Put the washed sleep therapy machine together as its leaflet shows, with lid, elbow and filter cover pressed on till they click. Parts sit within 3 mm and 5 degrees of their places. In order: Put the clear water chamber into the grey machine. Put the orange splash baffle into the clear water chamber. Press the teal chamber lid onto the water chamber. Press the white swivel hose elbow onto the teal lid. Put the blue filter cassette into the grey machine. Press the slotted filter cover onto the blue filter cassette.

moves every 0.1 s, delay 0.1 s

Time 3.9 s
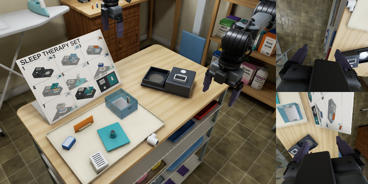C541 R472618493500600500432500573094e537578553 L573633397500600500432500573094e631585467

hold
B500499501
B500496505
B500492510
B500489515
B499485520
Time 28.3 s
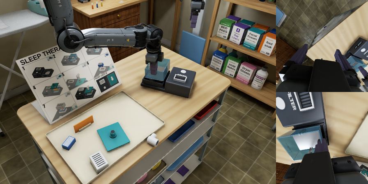C541 R522665477508600503461505408002e438595437 L582633558500600500485500401094e491585559

R495500498
R495500499
R498501500499500503500
R500503500498500506500
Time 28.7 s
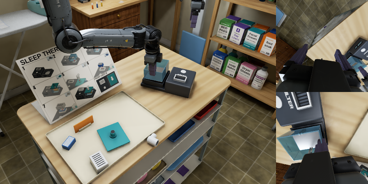C541 R521666476508600502461506408002e436595436 L582633558500600500485500401094e491585559

R501504502499500506500
R500505502
R500505501498500502500
R501506501498500502500
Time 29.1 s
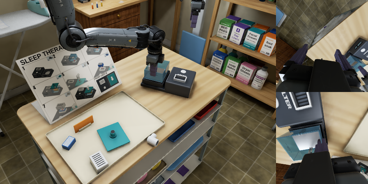C541 R521667476502600502461502408002e439595440 L582633558500600500485500401094e491585559

R501507501
R499508500
R499508499
R499508500
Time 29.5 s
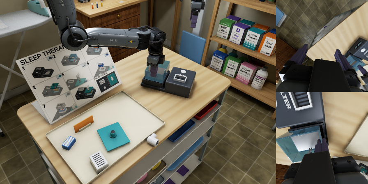C541 R522668477501600502461502408003e440595441 L582633558500600500485500401094e491585559

R499508500
R499509500
R499508500
hold
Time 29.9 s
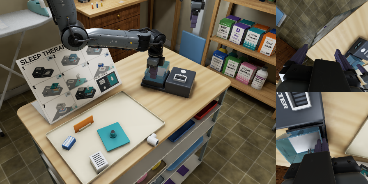C541 R522671477501600502461502408005e441595441 L582633558500600500485500401094e491585559

hold
R499497501
R499492501
R500489500
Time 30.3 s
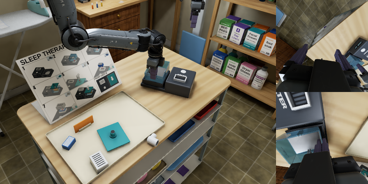C541 R522670477501600502461502408005e441595441 L582633558500600500485500401094e491585559

R500487500
R502488501
R506490503
R506493503
